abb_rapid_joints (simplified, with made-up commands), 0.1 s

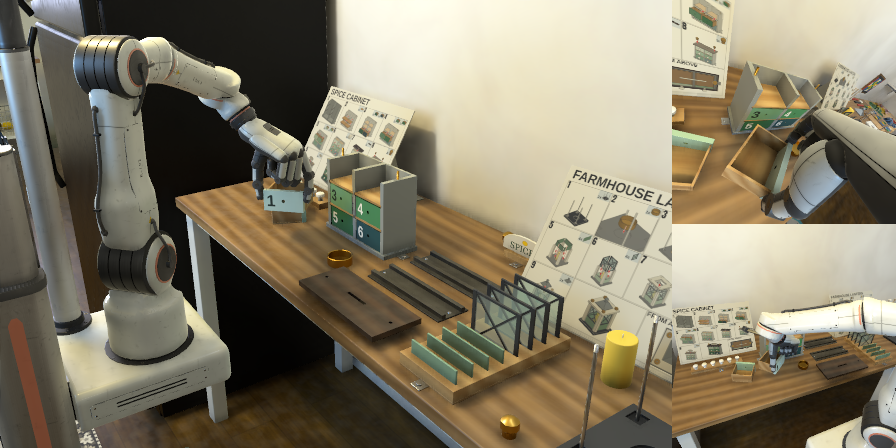R joints -42 -4 116 -63 84 78, 473 195 133, 0 1 -100, 70 -72 -1, 63, tips 22 9 177, 22 123 178, 9 64 89, -15 61 80, -31 59 72. Torso joints 363. Base. Camera -218 -1162 694, 48 78 -39, 85 -53 -2
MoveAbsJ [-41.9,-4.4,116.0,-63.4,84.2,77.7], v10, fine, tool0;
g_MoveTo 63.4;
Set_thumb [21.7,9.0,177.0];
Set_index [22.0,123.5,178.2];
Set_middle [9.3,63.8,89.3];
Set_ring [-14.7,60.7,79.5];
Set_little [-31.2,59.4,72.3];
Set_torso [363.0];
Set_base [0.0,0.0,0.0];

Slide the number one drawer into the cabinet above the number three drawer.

MoveAbsJ [-41.0,-1.0,111.1,-65.1,92.1,79.7], v200, fine, tool0;
g_MoveTo 48.4;
Set_thumb [24.2,44.0,173.9];
Set_index [24.2,89.7,175.1];
Set_middle [9.3,63.5,89.1];
Set_ring [-14.6,60.5,79.6];
Set_little [-30.4,59.0,72.7];
Set_base [-0.1,0.2,0.0];
